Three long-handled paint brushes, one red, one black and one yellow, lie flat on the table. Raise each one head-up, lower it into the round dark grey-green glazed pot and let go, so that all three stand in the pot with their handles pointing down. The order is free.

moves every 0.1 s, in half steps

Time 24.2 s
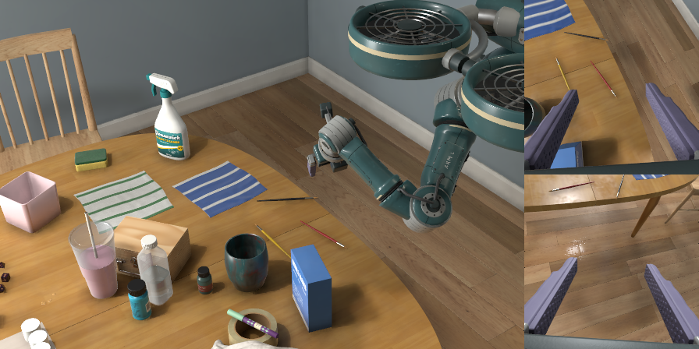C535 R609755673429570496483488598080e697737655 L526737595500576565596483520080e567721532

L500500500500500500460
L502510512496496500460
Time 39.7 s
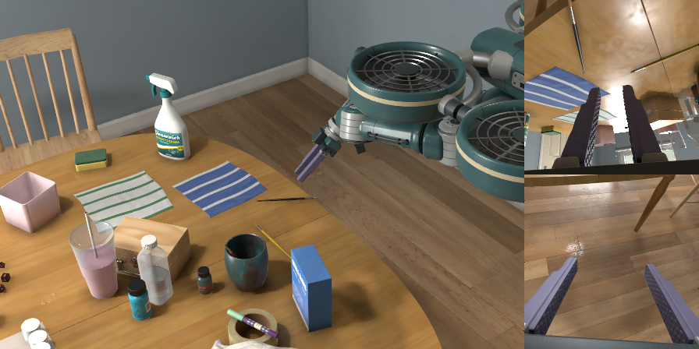C535 R609780673429570496483488598080e697761654 L509789659438578491510496401026e543721612

L522592577515528476500
L511580542
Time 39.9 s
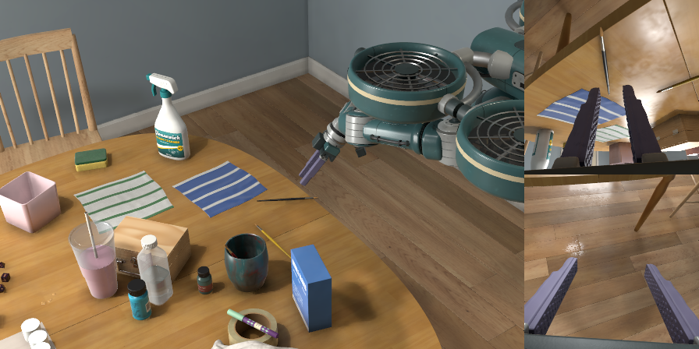C535 R609780673429570496483488598080e697761654 L512797666444583499502500400026e546725615

L502550516
L500522504
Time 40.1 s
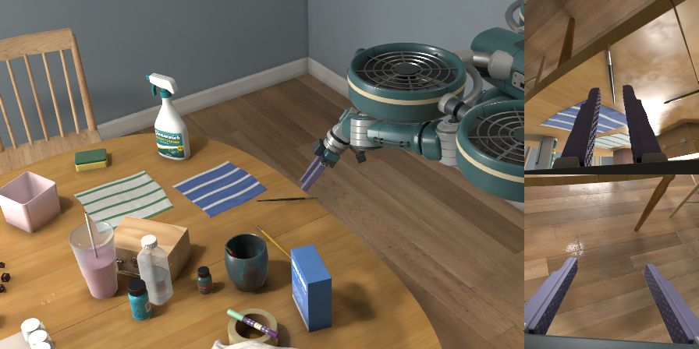C535 R609780673429570496483488598080e697761654 L512802667444583500501500400026e549729617

hold
hold
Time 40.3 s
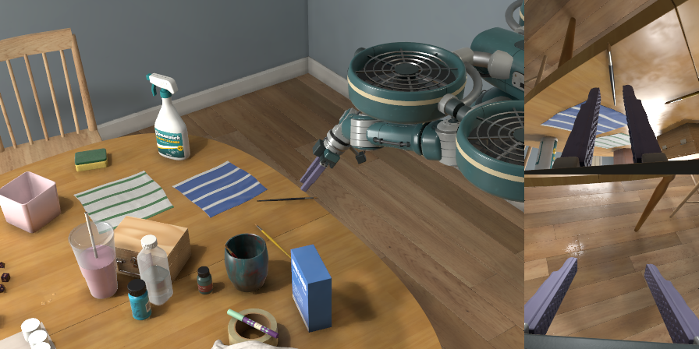C535 R609780673429570496483488598080e697761654 L512802667444583500501500400026e549729617

hold
hold
L498526500
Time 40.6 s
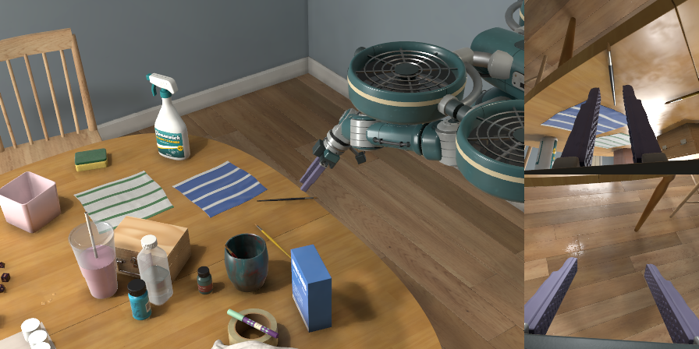C535 R609780673429570496483488598080e697761654 L512802667444583500501501400026e549729617

L496550502
L498558500
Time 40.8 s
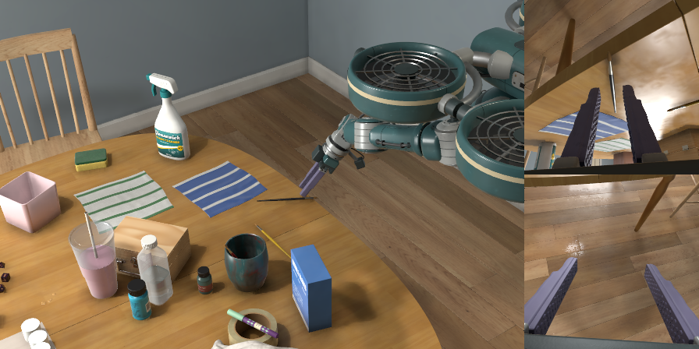C535 R609780673429570496483488598080e697761654 L511808667444583500501500400026e552732618

L500542500498502500474
L500522500
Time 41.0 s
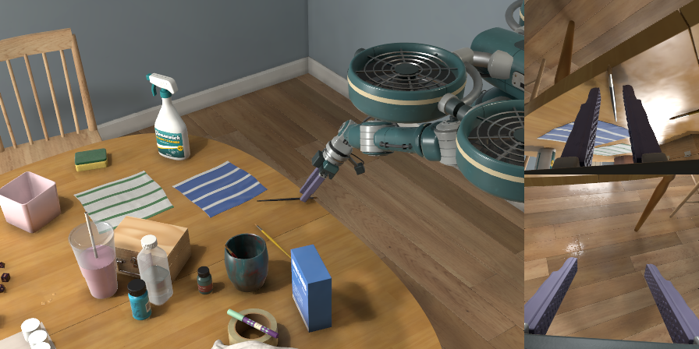C535 R609780673429570496483488598080e697761654 L511811667444583500500500400026e555735619

L500510502500500500500
hold
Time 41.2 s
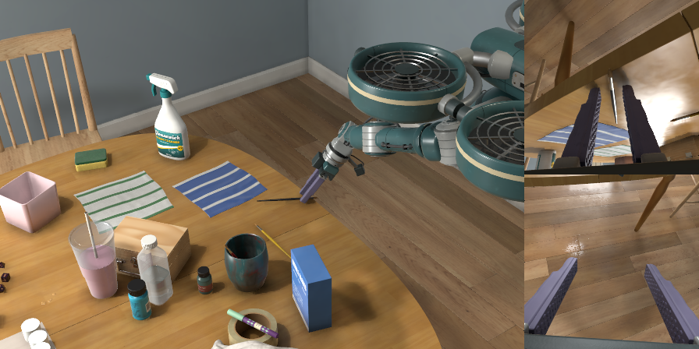C535 R609780673429570496483488598080e697761654 L511812667444583500500500400021e556736620

L500502500
hold
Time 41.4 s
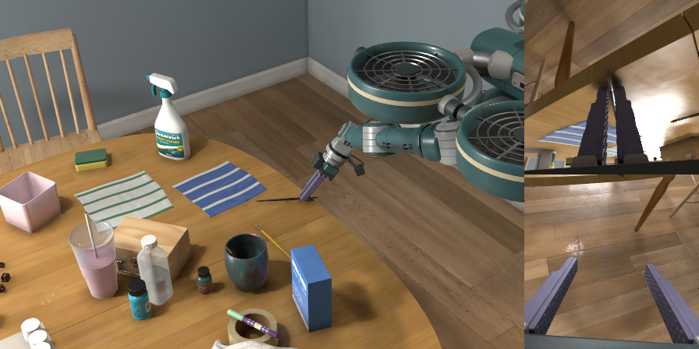C535 R609780673429570496483488598080e697761654 L511812668444583500500500400007e557736620

hold
hold
hold
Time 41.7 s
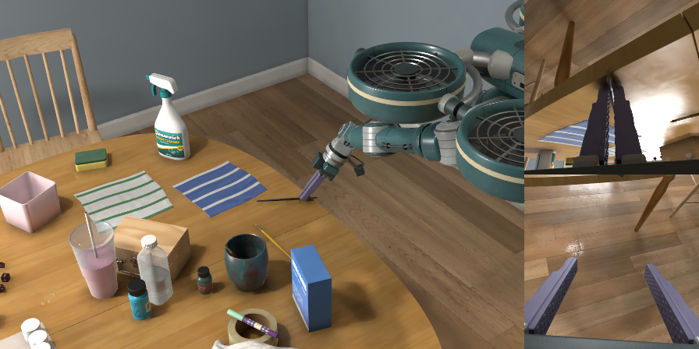C535 R609780673429570496483488598080e697761654 L511812667444583500500500400005e557736620

hold
L500474498
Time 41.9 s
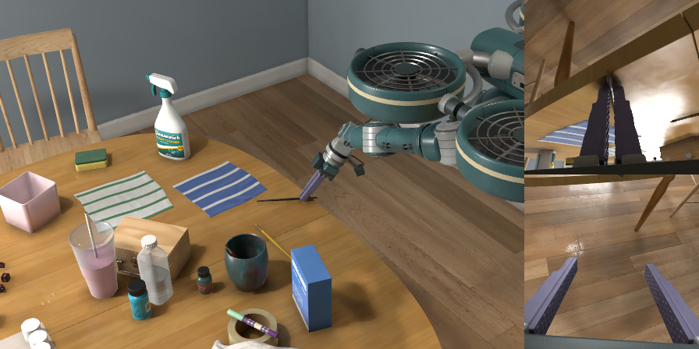C535 R609780673429570496483488598080e697761654 L511812667444583500500500400005e557736620

L498444496502498500500
L490410488512488500500
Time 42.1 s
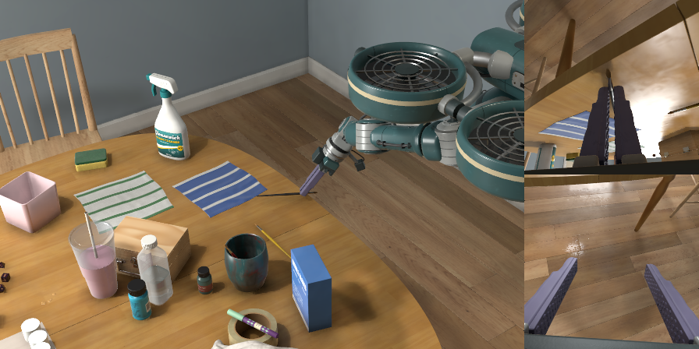C535 R609780673429570496483488598080e697761654 L511806667444583500501501400005e552733618

L485394478522476499500
L481390468534464499500
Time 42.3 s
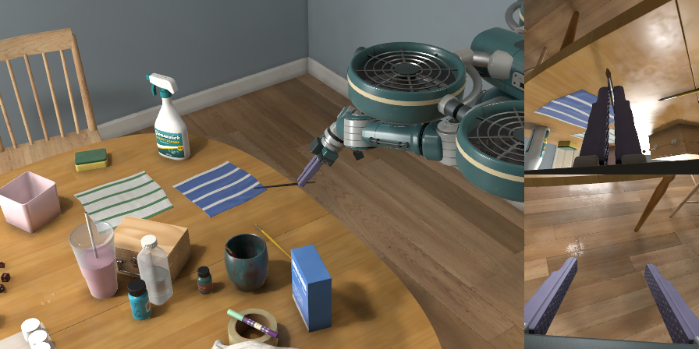C535 R609780673429570496483488598080e697761654 L510795665444583503509510401005e545726613

L477394461542454501500
L471404453550446499500
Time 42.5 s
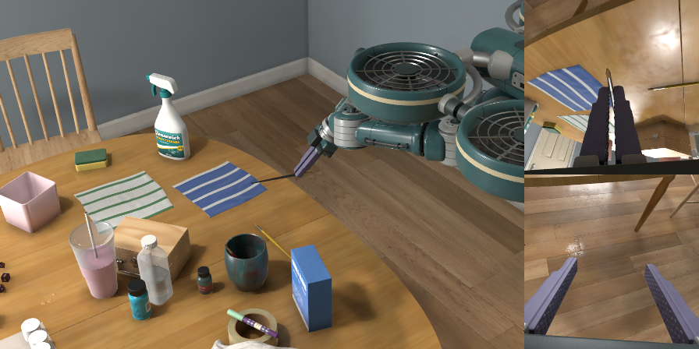C535 R609780673429570496483488598080e697761654 L507785661443582506524524406005e539721606

L469410447554442499500
L464418441554442497500
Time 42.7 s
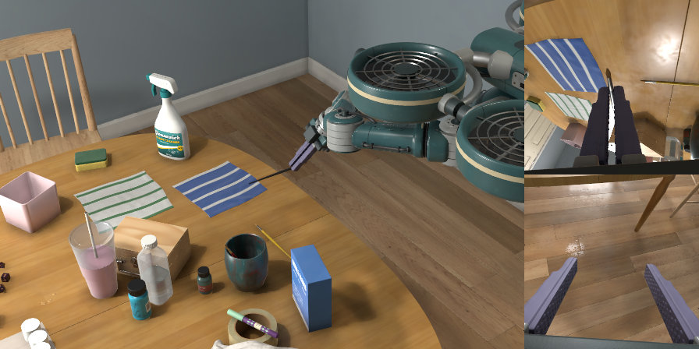C535 R609780673429570496483488598080e697761654 L504777656442581510541540418005e534717598

L460424435554444495500
L456430429554444493500
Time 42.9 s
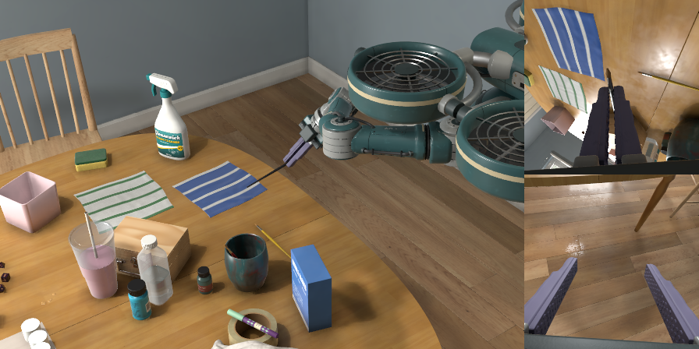C535 R609780673429570496483488598080e697761654 L501770650442580514556552435005e531715589

L456436423554446491500
L454442421554446491500
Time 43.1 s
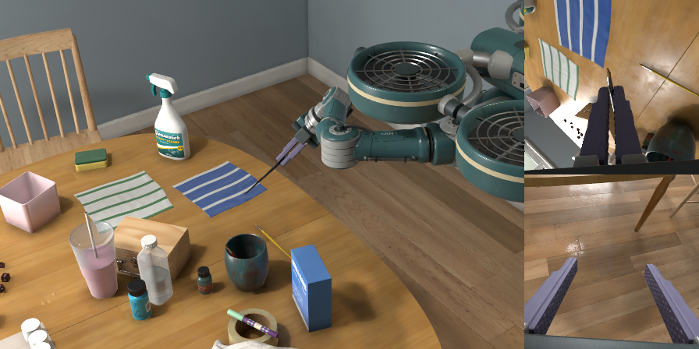C535 R609780673429570496483488598080e697761654 L496764643441579518567560456005e530713579

L452446417554446489500
L452452417554446489500
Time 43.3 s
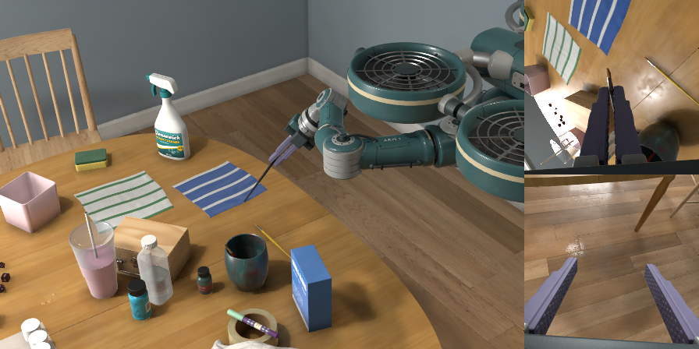C535 R609780673429570496483488598080e697761654 L492759635441578522575563480005e530713569

L450456415554448487500
L452464415554450485500
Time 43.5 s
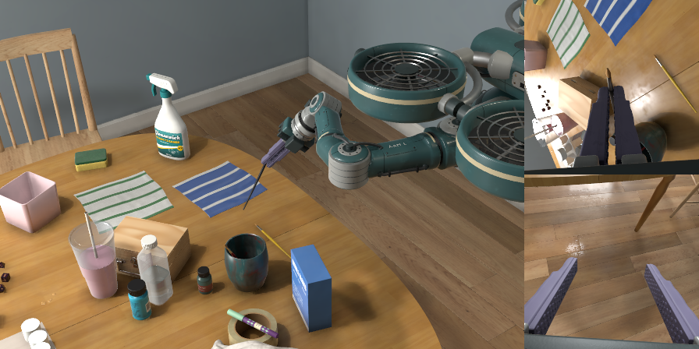C535 R609780673429570496483488598080e697761654 L487755626440576525579561505005e532712559

L450468415556450483500
L452472417556450483500
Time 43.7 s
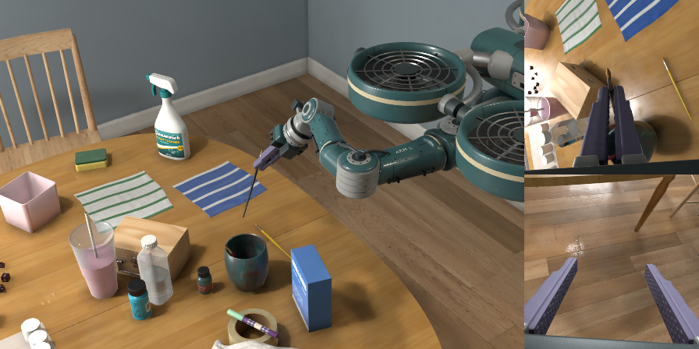C535 R609780673429570496483488598080e697761654 L483752619440575530580553529005e536712550

L452474417556450481500e538502433
L454480419554452481500e537506443
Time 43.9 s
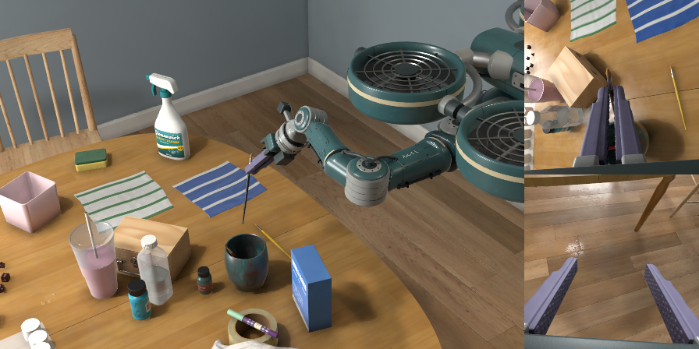C535 R609780673429570496483488598080e697761655 L478749611440573533577540550005e539711543

L454484423553452479500e535508451
L458488427551456479500e531508459
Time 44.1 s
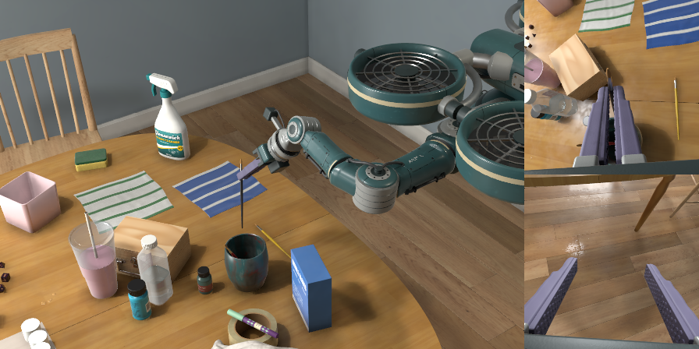C535 R609780673429570496483488598080e697762655 L474748603440571537570524568005e543712539

L460492431545460479500e527508471
L464496437534470485500e520506481
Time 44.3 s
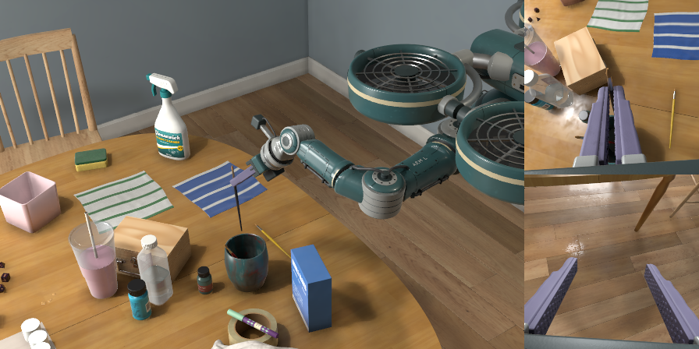C535 R609780673429570496483488598080e697762655 L470747597440569540562509578005e545713536

L469500445522480489500e516508486
L479502463512490496500e508504492
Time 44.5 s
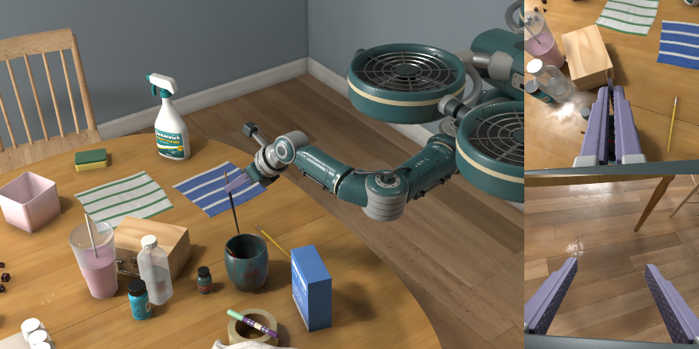C535 R609780673429570496483488598080e697761655 L467747592440569541557502582005e547713534

L490502482
hold
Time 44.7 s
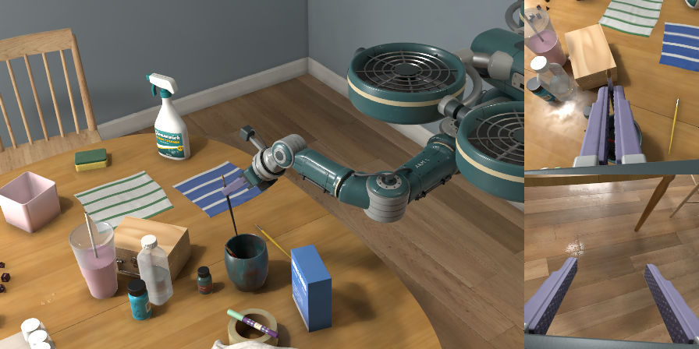C535 R609780673429570496483488598080e697761655 L466748591439568541556501583005e547714534

hold
hold
L500534500500502498500
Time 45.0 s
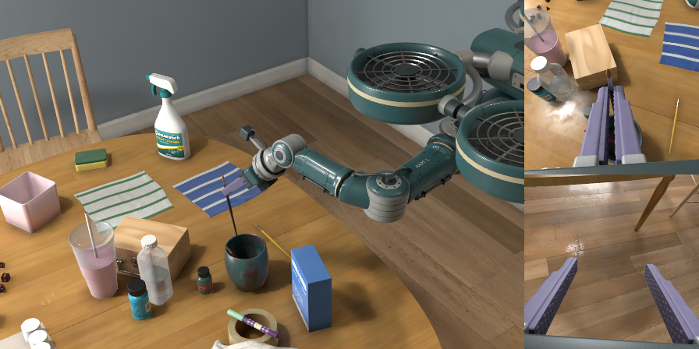C535 R609780673429570496483488598080e697761655 L466747591439568541556501583005e547714534

L502570500
L504600498
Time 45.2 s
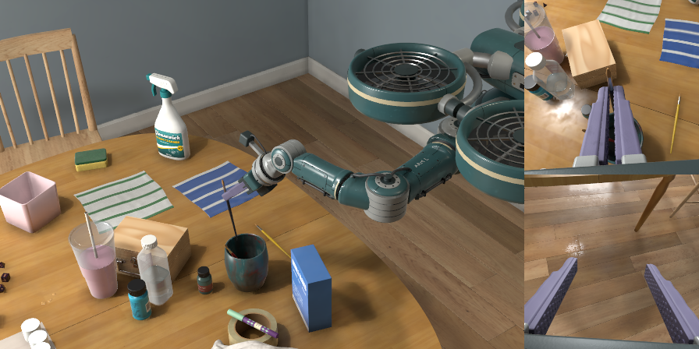C535 R609780673429570496483488598080e697761655 L466753591440569541557500582005e547714534

L508610496
L508606494
